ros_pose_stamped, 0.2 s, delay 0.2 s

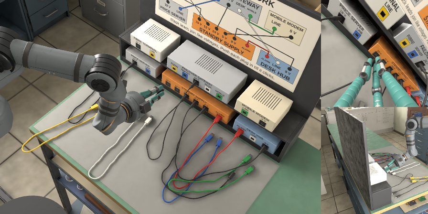R 643 -231 55, 94 0 -34, 34 0 94, 13. Base. Camera -140 -830 1257, 48 36 -80, 64 -77 4
pose: {position: {x: 0.6434, y: -0.2308, z: 0.0553}, orientation: {x: 0.578, y: 0.580, z: 0.407, w: 0.405}}
gripper: {position: 0.0131}
base: {forward: 0.0000, left: 0.0000, turn_left: 0.000}

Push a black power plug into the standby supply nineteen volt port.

pose: {position: {x: 0.6483, y: -0.2299, z: 0.0543}, orientation: {x: 0.580, y: 0.580, z: 0.404, w: 0.406}}
gripper: {position: 0.0000}
